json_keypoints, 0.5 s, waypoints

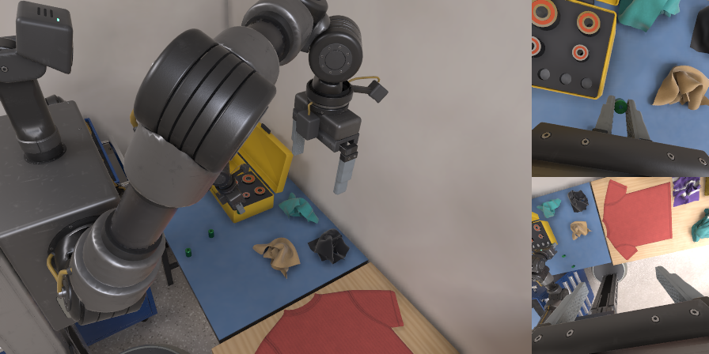R 446 -281 656, 0 0 -100, 0 -100 0, 110. L 528 173 118, 34 -1 -94, -1 -100 1, 19. Base. Camera 88 -672 1072, 41 64 -65, 85 -52 3
{"right": {"points": [446.4, -281.0, 775.7, 446.4, -215.9, 655.7, 446.4, -345.9, 655.7]}, "left": {"points": [487.8, 174.1, 230.8, 528.0, 153.6, 117.9, 528.3, 192.5, 117.6]}, "base": [0.0, 0.0, 0.000]}

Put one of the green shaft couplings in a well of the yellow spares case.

{"left": {"points": [508.8, 240.9, 215.9, 549.3, 222.5, 103.0, 549.5, 258.3, 102.9]}, "base": [0.1, 0.0, -0.001]}
